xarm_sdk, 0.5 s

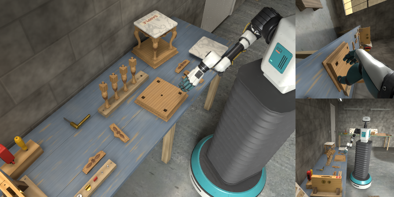R 262 -340 95, 37 -43 -82, 76 65 0, 57, tips 15 11 124, 21 82 125, 4 83 125, -12 83 122, -28 86 110. Base. Camera 893 487 1268, -26 -56 -79, -91 42 0
arm.set_servo_cartesian([262.2, -340.3, 94.6, 179.9, 34.9, 130.7])
arm.set_gripper_position(500)
arm.move_thumb(14.8, 11.0, 124.4)
arm.move_index(21.4, 82.3, 125.4)
arm.move_middle(3.7, 82.8, 125.4)
arm.move_ring(-12.5, 82.9, 121.7)
arm.move_little(-28.1, 85.7, 109.6)
base.move(0.0, 0.0, 0.0)

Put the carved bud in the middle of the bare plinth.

arm.set_servo_cartesian([261.7, -341.1, 94.5, 179.9, 34.9, 130.7])
arm.set_gripper_position(504)
arm.move_thumb(14.9, 10.8, 124.4)
arm.move_index(21.4, 82.5, 125.4)
arm.move_middle(3.7, 82.3, 125.5)
arm.move_ring(-12.5, 83.3, 121.7)
arm.move_little(-28.0, 85.7, 109.6)
base.move(8.7, -20.9, -12.2)
